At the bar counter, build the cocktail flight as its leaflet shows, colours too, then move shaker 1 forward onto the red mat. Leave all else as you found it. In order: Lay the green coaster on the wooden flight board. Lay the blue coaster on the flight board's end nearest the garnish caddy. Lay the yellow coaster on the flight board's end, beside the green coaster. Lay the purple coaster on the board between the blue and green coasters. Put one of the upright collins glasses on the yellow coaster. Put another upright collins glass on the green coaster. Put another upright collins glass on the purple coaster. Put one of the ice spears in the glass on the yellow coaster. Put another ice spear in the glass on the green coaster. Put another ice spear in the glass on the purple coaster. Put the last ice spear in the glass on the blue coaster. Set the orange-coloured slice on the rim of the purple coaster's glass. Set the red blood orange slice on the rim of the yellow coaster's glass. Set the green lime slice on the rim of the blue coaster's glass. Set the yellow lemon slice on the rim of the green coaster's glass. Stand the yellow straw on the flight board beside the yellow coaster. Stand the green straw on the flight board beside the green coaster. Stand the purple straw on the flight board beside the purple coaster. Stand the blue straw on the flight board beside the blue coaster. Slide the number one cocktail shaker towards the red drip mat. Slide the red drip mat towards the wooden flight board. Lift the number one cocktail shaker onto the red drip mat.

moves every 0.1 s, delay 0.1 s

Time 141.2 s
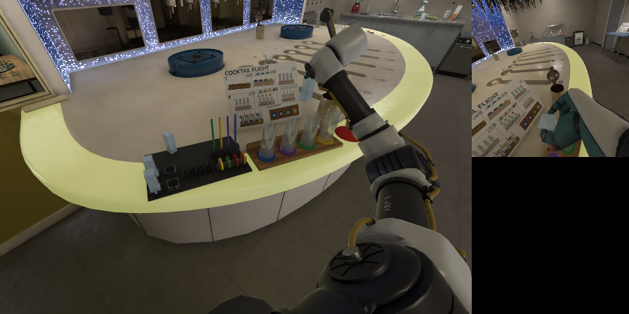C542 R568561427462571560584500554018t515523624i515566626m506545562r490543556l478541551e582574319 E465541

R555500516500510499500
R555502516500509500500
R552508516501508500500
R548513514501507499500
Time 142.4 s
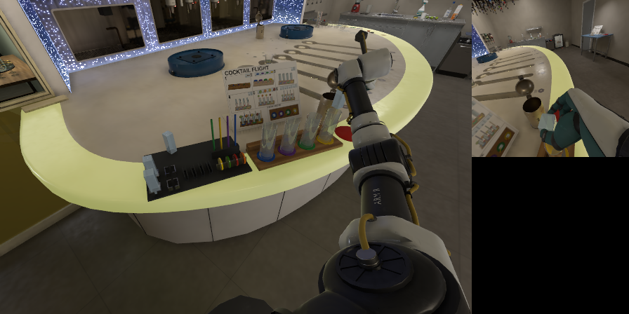C542 R606576439475571566593500536018t515523624i515566626m506545562r490543556l478541551e573573324 E465541

hold
hold
hold
R498498496
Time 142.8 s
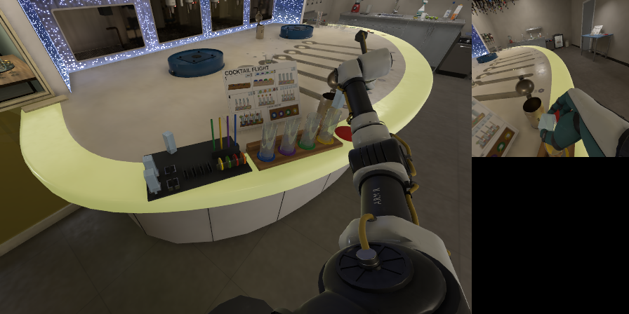C542 R606576439475571566593500536018t515523624i515566626m506545562r490543556l478541551e574573324 E465541

hold
hold
hold
R499505498
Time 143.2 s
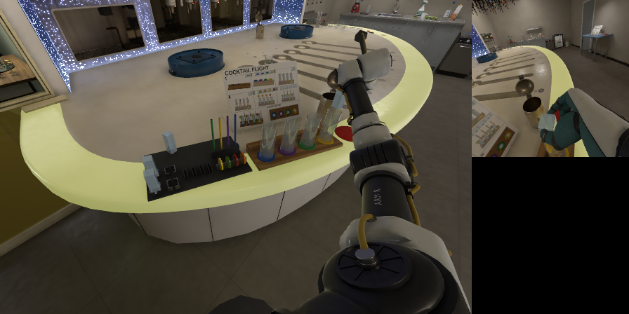C542 R605576439475571566593500536018t515523624i515566626m506545562r490543556l478541551e574574324 E465541

R499512498499499501500
R499521498
R499526498
R499532497
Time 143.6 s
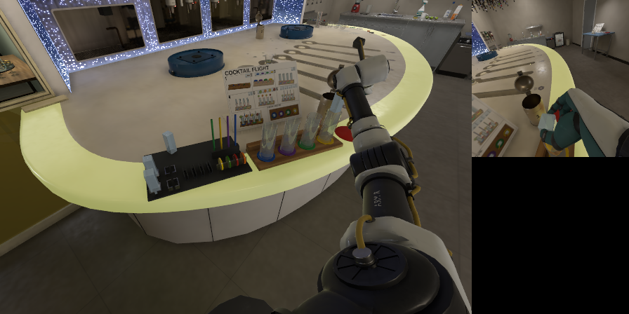C542 R605582439473571565593501537018t515523624i515566626m506545562r490543556l478541551e575575323 E465541

R500533497
R500531496
R499527497
R499521497
